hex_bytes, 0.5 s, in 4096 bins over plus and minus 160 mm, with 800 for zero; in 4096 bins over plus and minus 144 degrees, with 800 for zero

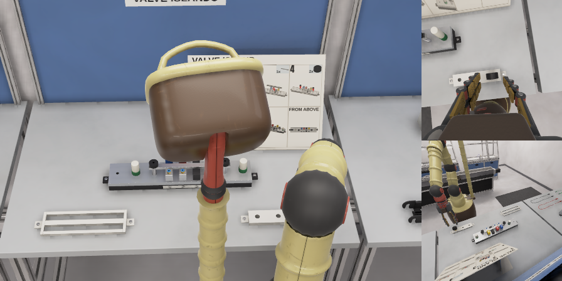R 273 1281 1031, -2 95 30, 100 3 -5, 58. Base. Camera 1386, 1 72 70, 100 -1 0

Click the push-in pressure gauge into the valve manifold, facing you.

7E28238288047FC7CF900800800800
